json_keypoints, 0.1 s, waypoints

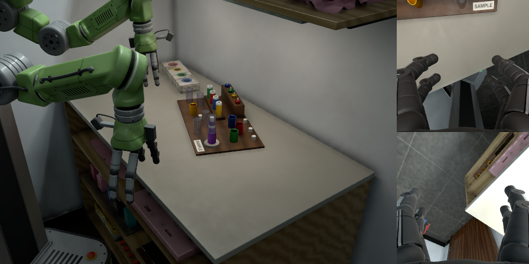R 581 -236 1018, 0 0 -100, 0 100 0, 126, tips 18 -74 147, 18 74 147, -18 74 147, -18 -74 147. L 424 247 1045, 8 3 -100, 37 -93 0, 84, tips 18 53 147, 18 -47 147, -18 -47 147, -18 47 147. Base. Camera 920 -890 1556, -25 83 -51, 96 28 -1
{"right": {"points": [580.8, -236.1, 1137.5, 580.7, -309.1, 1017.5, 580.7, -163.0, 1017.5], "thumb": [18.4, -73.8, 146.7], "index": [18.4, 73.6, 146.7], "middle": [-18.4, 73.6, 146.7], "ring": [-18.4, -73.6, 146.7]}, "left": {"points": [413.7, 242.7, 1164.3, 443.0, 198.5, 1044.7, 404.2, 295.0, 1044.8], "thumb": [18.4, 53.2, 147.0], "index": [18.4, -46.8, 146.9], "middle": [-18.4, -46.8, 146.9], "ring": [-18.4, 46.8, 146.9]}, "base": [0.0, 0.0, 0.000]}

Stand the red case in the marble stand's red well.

{"right": {"points": [580.6, -236.0, 1137.1, 580.5, -309.0, 1017.1, 580.6, -162.9, 1017.1]}, "left": {"points": [439.4, 271.8, 1174.6, 480.9, 255.2, 1057.3, 440.1, 316.3, 1057.3], "thumb": [18.4, 38.8, 147.0], "index": [18.4, -28.1, 146.9], "middle": [-18.4, -28.1, 146.9], "ring": [-18.4, 28.1, 146.9]}, "base": [0.1, 0.1, -0.001]}
